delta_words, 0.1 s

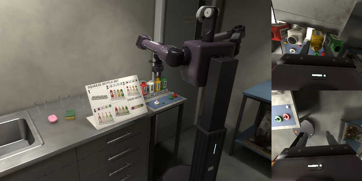R 550 544 1686, 0 100 0, 79 0 61, 64. L 202 597 1672, 1 100 0, 72 0 70, 47. Base. Camera 751, 1 39 92, 100 -1 0

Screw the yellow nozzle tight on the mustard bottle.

R right 0 L right 0 ccw 27 B500500500
